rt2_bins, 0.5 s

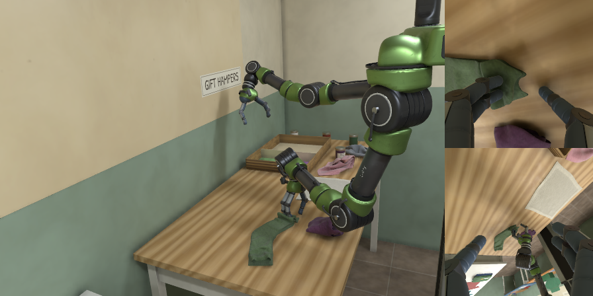R 714 -335 1133, -42 22 -88, -76 -61 21, 100, tips 0 -59 146, 12 57 147, -12 58 147. L 454 -80 806, 8 18 -98, -44 -88 -20, 54, tips 0 39 146, 12 -32 147, -12 -31 146. Base. Camera 20 1164 1500, 49 -82 -29, -87 -49 -8

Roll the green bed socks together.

0 128 128 128 128 128 128 52 128 128 128 128 128 128 128 128 128 126 123 134 118 132 128 152 128 123 127 128 128 128 128 128 128 128 128 128
